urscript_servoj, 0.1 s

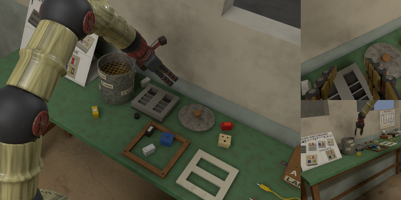R joints -21 24 30 81 -61 26 -89, 775 168 184, 58 -19 -79, -31 -95 -1, 56. Torso joints 257. Camera -44 -421 1056, 55 44 -71, 67 -75 5
servoj([-0.3596, 0.4173, 0.5215, 1.4210, -1.0655, 0.4493, -1.5494])
rq_move(147)
set_torso([0.257])

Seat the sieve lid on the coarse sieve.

servoj([-0.2843, 0.4407, 0.5708, 1.3807, -1.1560, 0.4320, -1.4637])
